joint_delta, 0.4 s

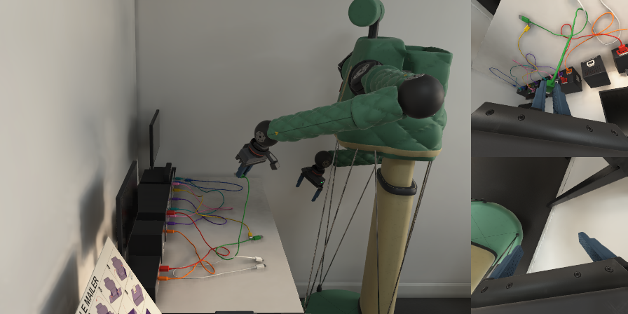R joints -48 10 -12 135 -16 -71 150, 246 -225 -5, 33 -15 -93, 68 -65 35, 110. L joints 41 99 -65 131 86 -36 -11, 532 476 324, 41 -36 -84, 67 74 0, 14. Torso joints 871. Base. Camera 413 2043 889, 9 -95 -31, -99 -11 4

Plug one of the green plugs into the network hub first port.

R500500500500500499500500 L556531582537399397856486 B500500500
